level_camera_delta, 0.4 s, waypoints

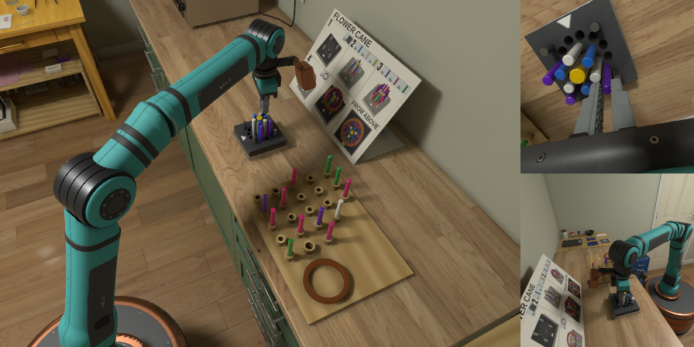R 11 745 881, 0 100 0, -24 0 97, 11. Camera 861, 0 77 64, 100 0 0

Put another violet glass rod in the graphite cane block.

R500500500500500500517
